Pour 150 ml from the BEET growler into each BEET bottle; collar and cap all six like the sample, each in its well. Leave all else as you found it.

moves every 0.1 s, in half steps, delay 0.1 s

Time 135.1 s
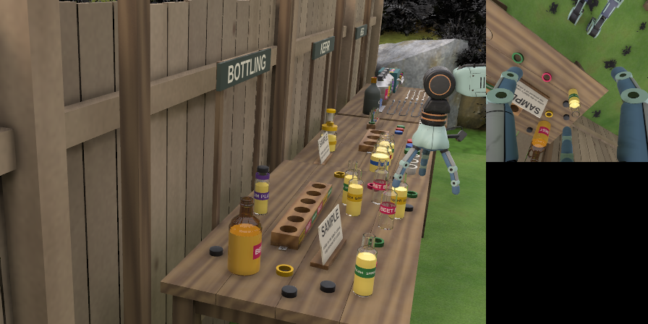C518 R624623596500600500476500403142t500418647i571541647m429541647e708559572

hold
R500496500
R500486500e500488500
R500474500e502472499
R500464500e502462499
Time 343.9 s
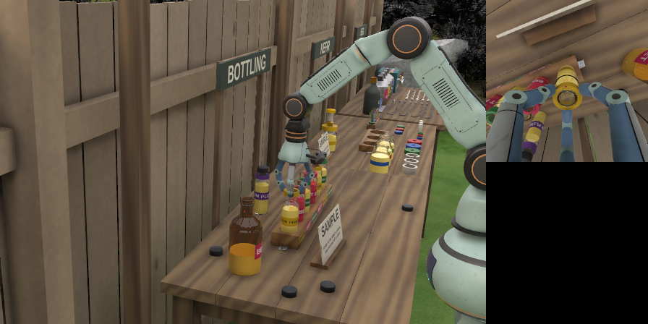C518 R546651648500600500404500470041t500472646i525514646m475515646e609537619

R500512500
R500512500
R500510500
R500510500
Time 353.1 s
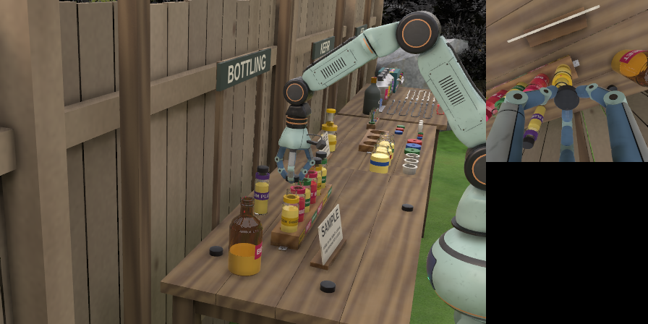C518 R546641647500600499404500470031t500476645i520512644m480512644e613533617

R499504504502500499500
hold
hold
R502514499
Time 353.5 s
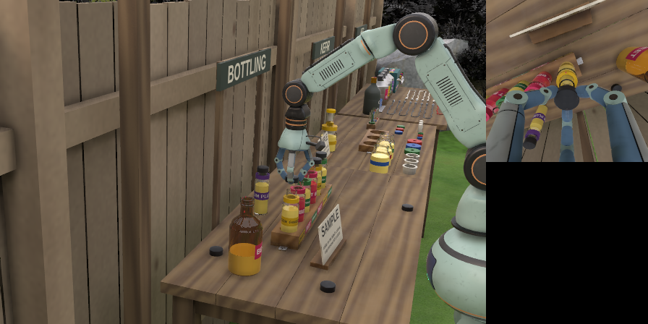C518 R546641648500600500404500470031t500476645i520512644m480512644e613533618

R502526499
R501526498
R499522498t500527485i468483478
R502522499
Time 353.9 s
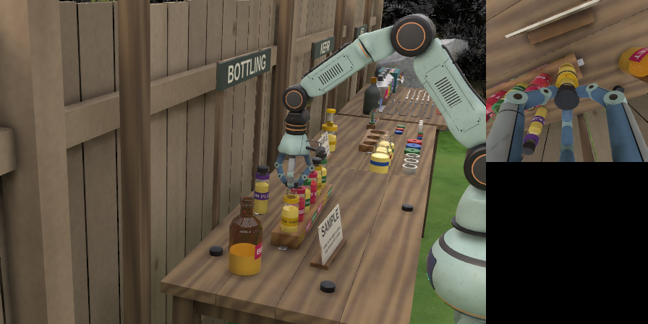C518 R546646648500600500404500470031t500476645i520512644m480512644e611535618

R500524500
R500524500
R500524500
R500524500
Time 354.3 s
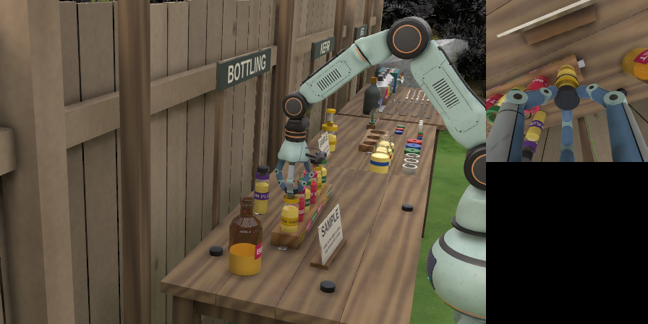C518 R546651648500600500404500470031t500477644i520512644m480512644e609536619

R500530500
R498530501t500525487i469481478
hold
hold
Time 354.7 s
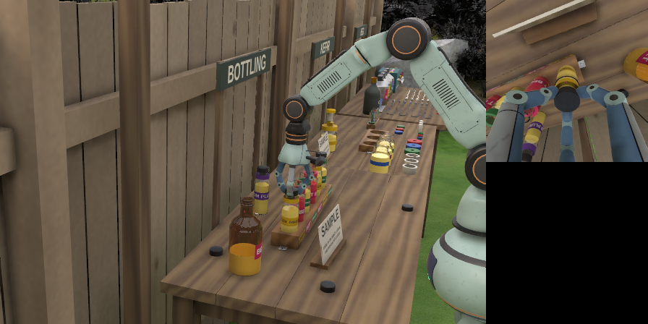C518 R546652648500600500404500470031t500476644i520512643m479512644e609537619

hold
R500514500
R501506498t500520491i476485486m526486485
R501504498t500507497i491494496m510495496
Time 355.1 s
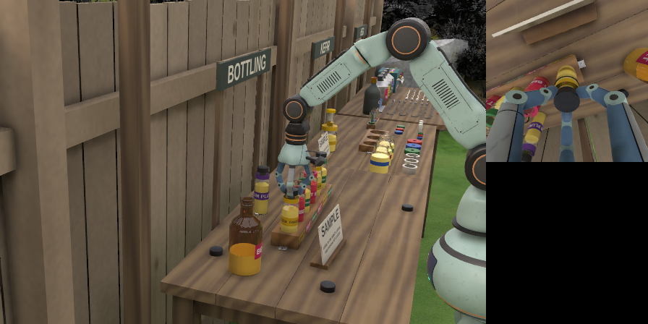C518 R546652647500600500404500470031t500476644i520512643m479512644e609537619

R502504499t500499500i501500500m500501500
Rt500497500i502501500m498501500
R500502500t500497500i502501500m498501500
R501482496
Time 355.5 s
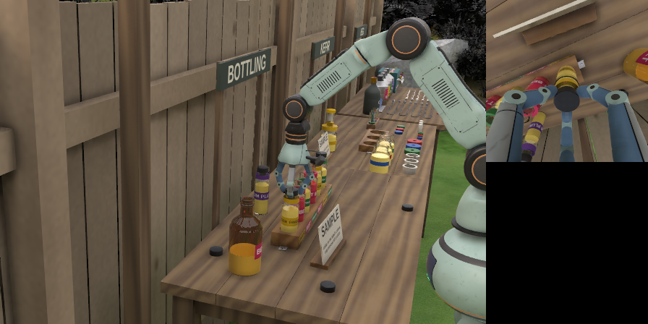C518 R546652647500600500404500470037t500473645i522514644m476513645e609537619

R503462489
R510460465
R519470438i501501500m499500500
R526484413t500498501i503502501m498502501
